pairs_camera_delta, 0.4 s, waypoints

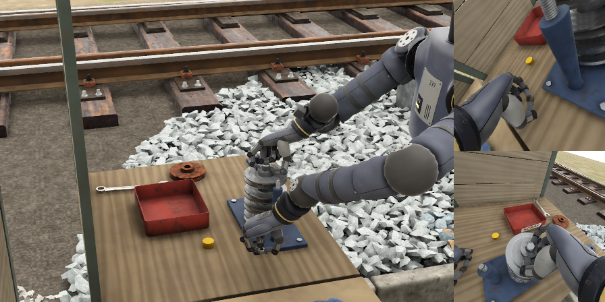R 102 59 1712, -22 98 4, -86 -21 46, 20, tips 18 24 107, 17 74 109, 6 45 63, -10 43 56, -22 41 51. L 80 246 1594, 1 91 42, 95 12 -29, 5, tips 18 -32 106, 19 -60 108, 6 -45 63, -10 -42 56, -22 -42 51. Base. Camera 929, -1 -91 -42

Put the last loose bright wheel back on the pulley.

R: position x=+2 y=+4 z=+2 rotation rx=+0.0 ry=+0.0 rz=+0.1 grip=-15 thumb thumb_x=+3 thumb_y=+31 thumb_z=-19 index index_x=+7 index_y=-34 index_z=-21 middle middle_x=+0 middle_y=+0 middle_z=+0 ring ring_x=+0 ring_y=+0 ring_z=+0 little little_x=+0 little_y=+0 little_z=+0 | L: position x=+1 y=-1 z=+0 grip=-5 thumb thumb_x=+0 thumb_y=-6 thumb_z=-3 index index_x=+1 index_y=+9 index_z=-5 middle middle_x=+0 middle_y=+0 middle_z=+0 ring ring_x=+0 ring_y=+0 ring_z=+0 little little_x=+0 little_y=+0 little_z=+0 | base forward=+0 left=+0 turn_left=+0.0
